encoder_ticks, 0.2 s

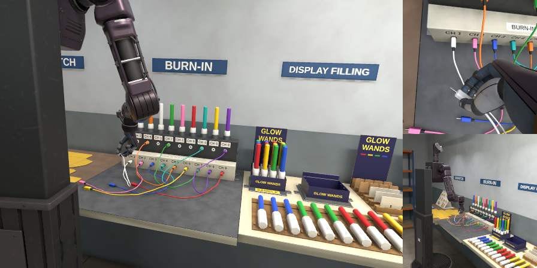R joints 2 19 -29 92 20 -74 78, 354 -84 120, -27 56 -78, 59 -54 -59, 7, tips 12 28 104, 20 48 105, 5 47 105, -8 35 48, -18 34 44. Torso joints 911. Base. Camera -577 -445 421, 98 1 -20, 2 -100 5
2069,2267,1716,3100,2273,1202,2941,7,12,28,104,20,48,105,5,47,105,-8,35,48,-18,34,44,911,0,0,2048

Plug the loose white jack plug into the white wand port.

2092,2284,1756,3074,2313,1197,2995,0,14,45,98,18,40,102,4,38,101,-9,34,48,-18,34,44,911,0,0,2048
